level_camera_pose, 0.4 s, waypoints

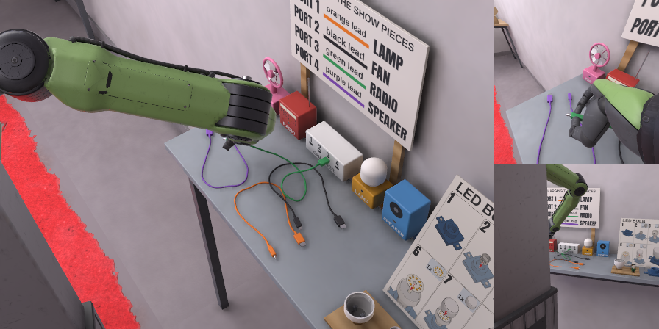R -128 1061 1044, -43 89 14, 44 7 90, 1, tips 18 34 107, 19 54 109, 7 44 63, -10 43 56. Base. Camera 1127, -6 74 67, 100 8 0
R468765511457589514544507590001t500500500i500500500m500500500r500500500 B500500500

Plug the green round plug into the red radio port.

R468756511463592488509516598000t501504497i501492495r500500499
